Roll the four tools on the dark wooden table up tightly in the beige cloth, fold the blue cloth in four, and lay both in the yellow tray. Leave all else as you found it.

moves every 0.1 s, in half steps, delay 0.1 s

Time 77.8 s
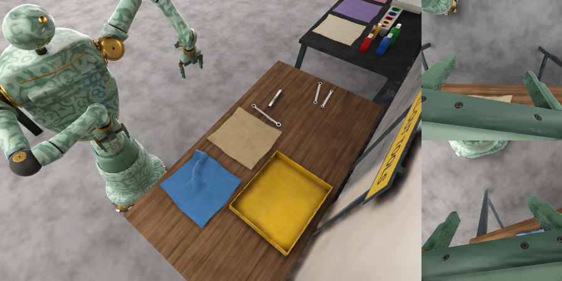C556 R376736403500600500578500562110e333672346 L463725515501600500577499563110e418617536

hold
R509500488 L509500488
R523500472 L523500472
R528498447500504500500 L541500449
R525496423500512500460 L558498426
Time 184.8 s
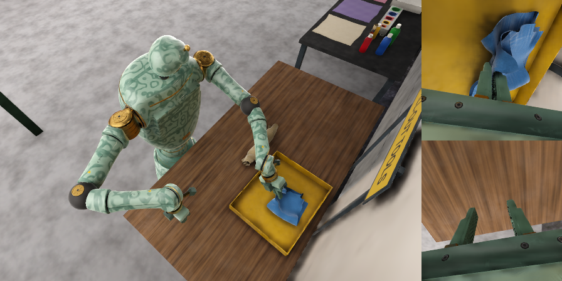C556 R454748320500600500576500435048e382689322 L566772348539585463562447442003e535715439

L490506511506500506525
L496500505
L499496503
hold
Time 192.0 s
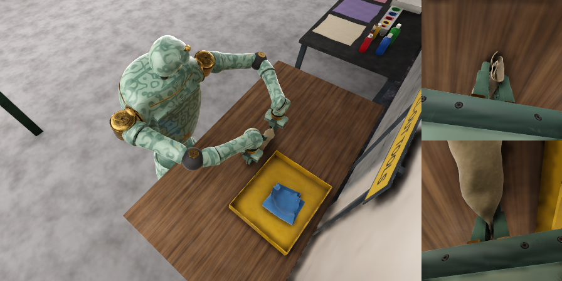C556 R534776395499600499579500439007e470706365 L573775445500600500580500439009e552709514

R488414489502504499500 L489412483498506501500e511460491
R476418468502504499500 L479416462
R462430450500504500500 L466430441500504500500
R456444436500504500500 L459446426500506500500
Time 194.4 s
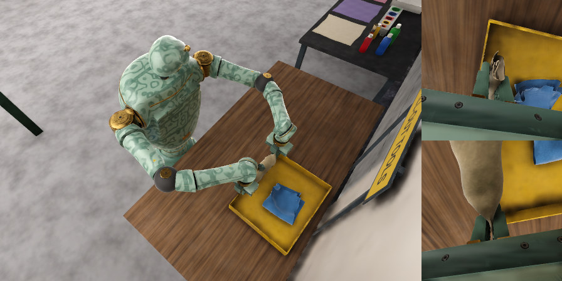C556 R522757346499600500573501431007e451694339 L566756393499600501573501432009e552703463

R519568488501500497500 L514568482
R516562492 L509564485
R514548496 L505550490
R511530498 L502532492498500501500
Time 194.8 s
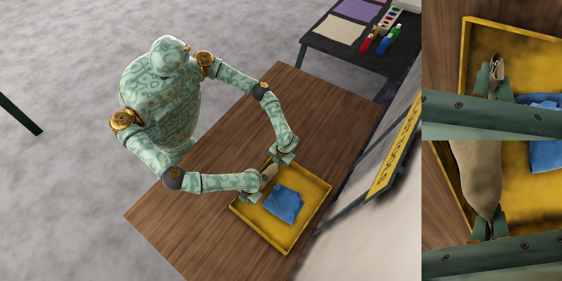C556 R526772342499600500573501431007e456702344 L570771389500600501573500432009e548711457

R506514501 L500514496
R502502503501500497537 L496504498498500501535
hold
L497498499
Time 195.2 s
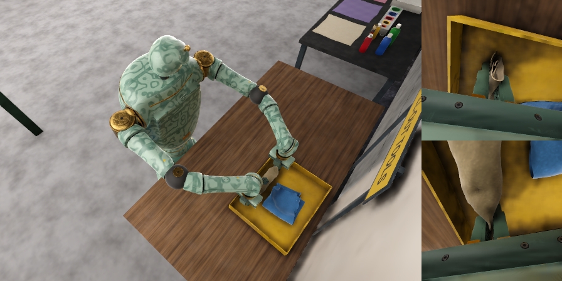C556 R527776341500600500573500432017e457705345 L571776388500600500573501432020e547713456

hold
hold
hold
hold
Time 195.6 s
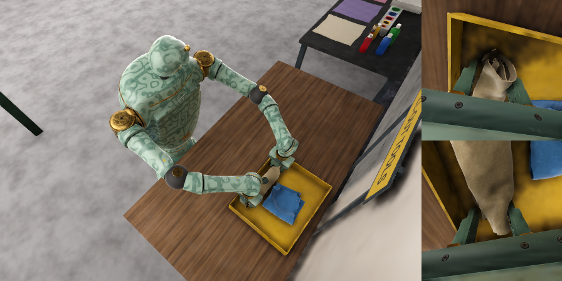C556 R527776342500600500573500432044e457705345 L570776387499600500573500432044e547714455

hold
R500484500 L498484501
R498466501 L498466504
R491440508 L494442509
R483420515 L486422516
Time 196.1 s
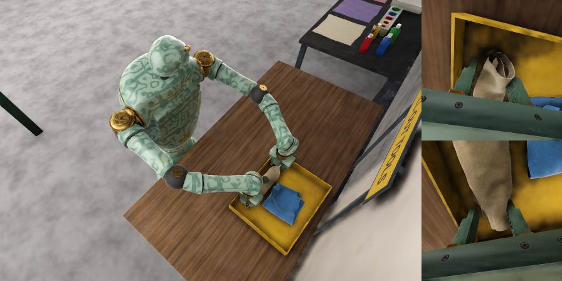C556 R527773342500600500573500431044e456703345 L570773388499600500573500432044e547712456

R470412528 L469410526
R454410540501500502526e463454464 L456408539500502500526
R441420553 L444418551
R431432559 L435432562502500499500
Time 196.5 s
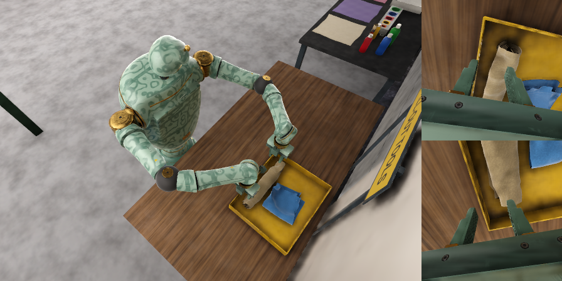C556 R522755347500600500573500431064e450693338 L564755393500600499573500432045e553704465

R420446561 L430446574
R412460559 L432460584
R404474555 L439472592
R400482548 L444482596
